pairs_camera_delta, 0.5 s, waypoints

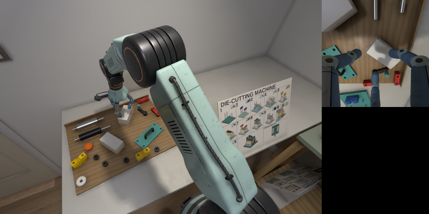R -199 10 800, -3 68 74, 3 -73 68, 63, tips 0 -40 146, 34 19 146, -34 20 146. Base. Head -39 48. Camera 722, 0 -67 -74

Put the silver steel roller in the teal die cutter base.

position x=-196 y=+39 z=+14 rotation rx=+2.6 ry=-18.9 rz=-22.4 thumb thumb_x=+0 thumb_y=+0 thumb_z=+0 index index_x=+0 index_y=+0 index_z=+0 middle middle_x=+0 middle_y=+0 middle_z=+0 | base forward=+0 left=+0 turn_left=+0.0 | head pan=+0.1 tilt=+0.0
